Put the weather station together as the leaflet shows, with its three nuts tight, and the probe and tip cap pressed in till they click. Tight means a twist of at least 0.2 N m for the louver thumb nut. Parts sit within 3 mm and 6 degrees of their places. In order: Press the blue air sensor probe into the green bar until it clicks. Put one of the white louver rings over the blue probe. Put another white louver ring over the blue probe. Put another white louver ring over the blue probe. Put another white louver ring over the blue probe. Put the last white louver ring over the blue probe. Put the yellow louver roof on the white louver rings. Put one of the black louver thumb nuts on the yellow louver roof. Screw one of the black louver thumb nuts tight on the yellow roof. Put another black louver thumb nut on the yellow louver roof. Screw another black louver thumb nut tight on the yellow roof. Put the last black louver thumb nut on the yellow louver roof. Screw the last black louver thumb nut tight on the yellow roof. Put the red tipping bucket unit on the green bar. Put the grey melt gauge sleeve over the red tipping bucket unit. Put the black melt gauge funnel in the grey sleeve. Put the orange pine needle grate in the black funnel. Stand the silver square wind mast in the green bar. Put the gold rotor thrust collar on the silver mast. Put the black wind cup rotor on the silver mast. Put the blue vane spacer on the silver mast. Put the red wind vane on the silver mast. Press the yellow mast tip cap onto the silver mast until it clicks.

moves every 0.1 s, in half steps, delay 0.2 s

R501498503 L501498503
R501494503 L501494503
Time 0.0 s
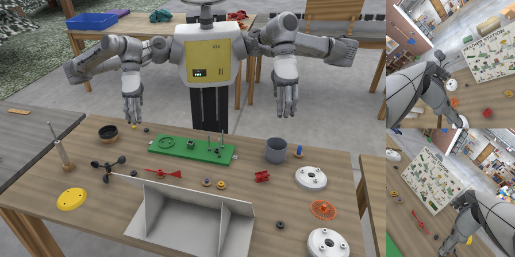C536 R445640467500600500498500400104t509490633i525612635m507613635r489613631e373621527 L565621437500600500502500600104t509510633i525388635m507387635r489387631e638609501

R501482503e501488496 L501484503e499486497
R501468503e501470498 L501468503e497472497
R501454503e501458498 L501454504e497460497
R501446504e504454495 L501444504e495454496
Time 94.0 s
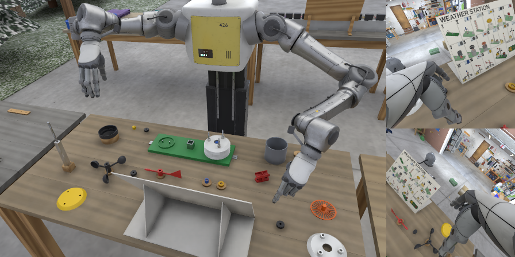C536 R416610468500600500493500400104t509490633i525612635m506613635r489613631e375587568 L567687405468593517543498590062t510502634i516395635m507453580r489456571e653633486

L541514457499460497500
L541512457499460497500
L539512456499460497500
L540512454499460497500
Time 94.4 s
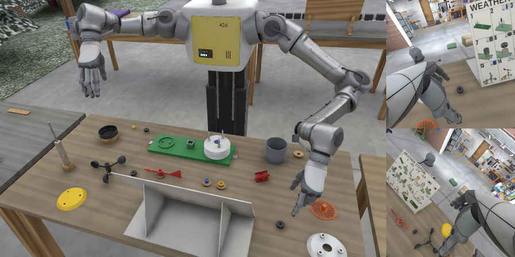C536 R416610468500600500493500400104t509490633i525612635m506613635r489613631e375587568 L575690395465594508516498599062t510502634i516395635m507453580r489456571e651639488

L540512454499460497500
L539512456499460497500
L539512456499460497500
L539512456499460497500
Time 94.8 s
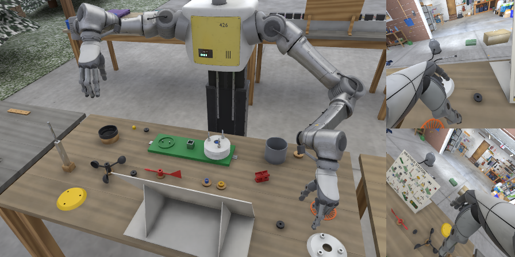C536 R416610468500600500493500400104t509490633i525612635m506613635r489613631e375587568 L584693385465594498487498599062t510502634i516395635m507453580r489456571e646645488

L537512457499462497500
L534512461501464498500e461512472
L530510466501468498500
L524506472499474497500
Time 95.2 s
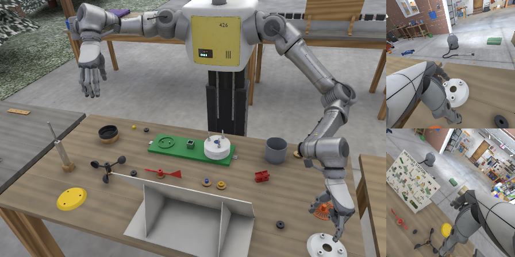C536 R416610468500600500493500400104t509490633i525612635m506613635r489613631e375587568 L593695375468594488460498592062t510502634i516395635m507453580r489456571e639650485

L516504482499482497500
L508500488501490498500
L504500495501494498500
hold
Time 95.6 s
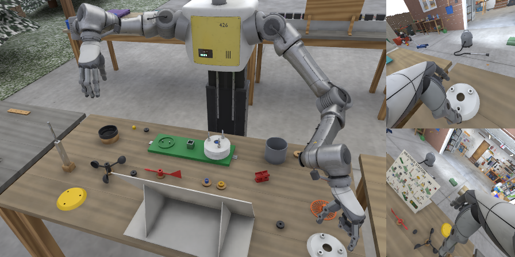C536 R416611468500600500493500400104t509490633i525612635m506613635r489613631e375587568 L599697368471594483443498582062t510502634i516395635m507453580r489456571e633652481

hold
hold
hold
hold
L497498503
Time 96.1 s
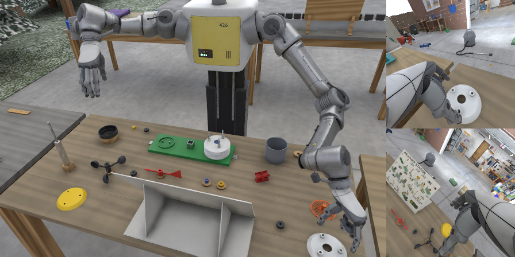C536 R416610468500600500493500400104t509490633i525612635m506613635r489613631e375587568 L599698367473595482441498581062t510502634i516395635m507453580r489456571e632652480

hold
hold
hold
L499512502
L499528504
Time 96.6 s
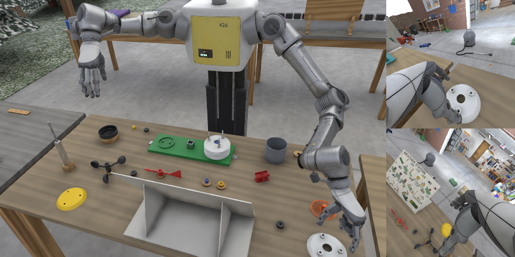C536 R416610468500600500493500400104t509490633i525612635m506613635r489613631e375587568 L599698367473595482441498581062t510502634i516395635m507453580r489456571e632652480

L499538504
L501536503
L501528503
L499518502
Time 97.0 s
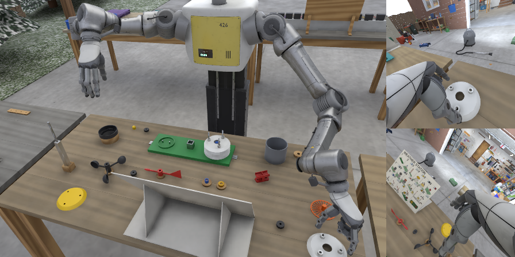C536 R416610468500600500493500400104t509490633i525612635m506613635r489613631e375587568 L598703367473595483441498581062t510502634i516395635m507453580r489456571e630654481

L499506502
L501500503
hold
Lt500497500i500504500
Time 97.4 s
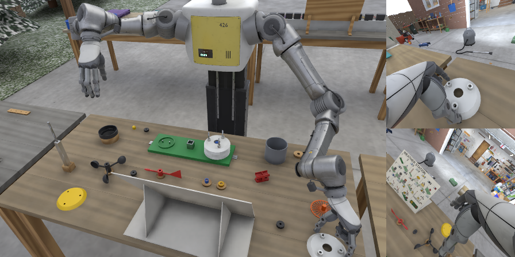C536 R416610468500600500493500400104t509490633i525612635m506613635r489613631e375587568 L598707367472595482441498581062t510502634i516395635m507453580r489456571e628656481

Lt501494500i500507500
Li500507500
Lt501495500i500507500
Lt501495500i500507500
Lt501494500i500507500
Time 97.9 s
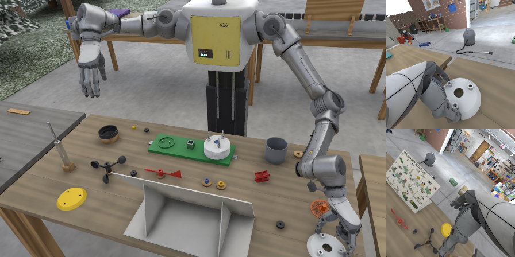C536 R416610468500600500493500400104t509490633i525612635m506613635r489613631e375587568 L598708367473595482441498581054t511497634i516402635m507453580r489456571e629656481

Lt500498500i500503500
Lt500494501i500507501m500500499r500500499
Lt500491501i500510501m500500496r500500497
Lt500491500
Lt500491500m500500497r500500497
Lt500491500i501509500m500500497r500500497
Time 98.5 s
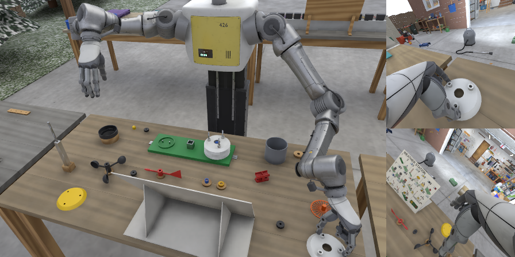C536 R416610468500600500493500400104t509490633i525612635m506613635r489613631e375587568 L599707367473595482441498581049t511495634i516406635m507453578r489456570e629656481

Lt500491500m500500497r500500497
L499498502t500491500m500500497r500500497
L499488502t500491500m500500497r500499497
L499478502t500491500m500500497r500499497
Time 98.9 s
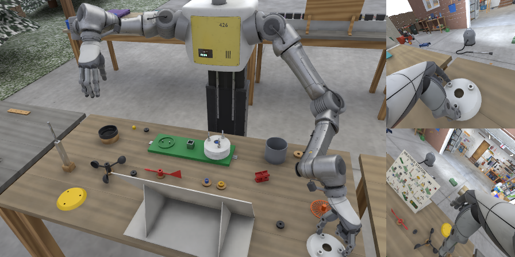C536 R416610468500600500493500400104t509490633i525612635m506613635r489613631e375587568 L599707368473595482441498581049t511494634i516406636m507453574r489456566e629656481

L501472503500504500500t500491500m500499497
L499472504500508500500t500491500r500499498
L492468512499516502500t500491500
L484466524499524502500t500491500r500499499e535478507
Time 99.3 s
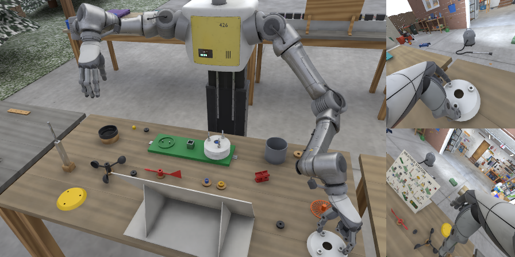C536 R416611468500600500493500400104t509490633i525612635m506613635r489613631e375587568 L598704368473595482442498581049t511494634i517406636m507453570r489455562e630655481

L476464536499532502500t500491500
L469466543499538502500t500491500
L466470548499540502500t500491500
L463474549499540504500t500491500
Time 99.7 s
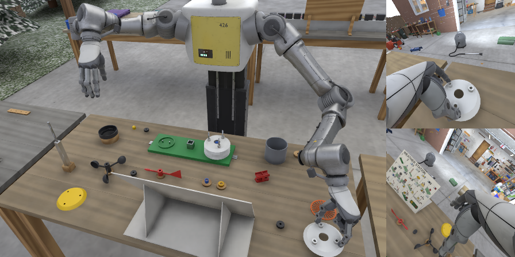C536 R416611468500600500493500400104t509490633i525612635m506613635r489613631e375587568 L595698372470594487456499590049t511494634i517406636m507452569r489454561e637651483

L462478553501540504500t500491500
L462478553501540503500t500491500
L462478551501540503500t500491500
L462480551501540504500t500491500
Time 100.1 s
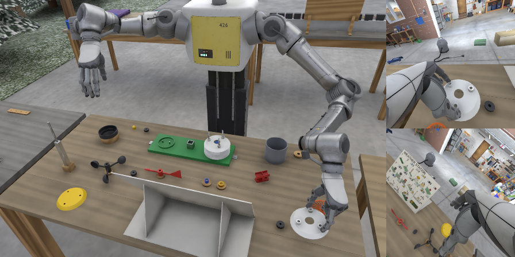C536 R416610468500600500493500400104t509490633i525612635m506613635r489613631e375587568 L587693382466594495483499598049t511494634i517406636m507452569r489454561e645646487

L460482552501540504500t500491500
L459482554501540503500t500491500
L460482552501540503500t500491500
L462482553503540503500
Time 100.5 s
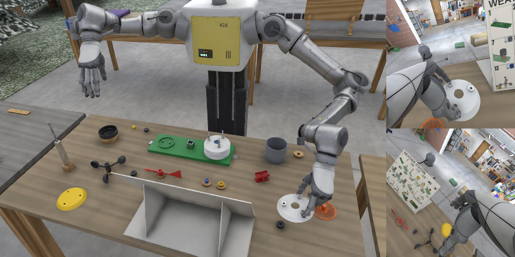C536 R416610468500600500493500400104t509490633i525612635m506613635r489613631e375587568 L579689393465594505511499599049t511494634i517406636m507452569r489454561e652639489

L460482552503542503500e512458483
L460482552501542503500e506462481
L460482552501540503500e502470482
L460482552503540503500
